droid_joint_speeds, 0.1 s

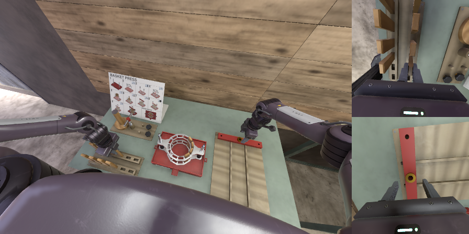R joints 75 28 -114 49 -58 9 26, 576 -293 86, 0 0 -100, -100 -1 0, 66. L joints 82 89 -126 113 -48 -16 18, 282 409 110, 0 0 -100, 100 0 0, 11. Torso joints 858. Base. Camera 126 20 793, 56 15 -82, 26 -97 0

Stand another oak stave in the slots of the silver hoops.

[0.00, 0.00, 0.00, 0.01, 0.00, 0.00, 0.00, 0.40, 0.05, 0.08, 0.07, 0.08, -0.13, -0.01, 0.01, 1.00, 0.000, 0.000, 0.000, 0.00]
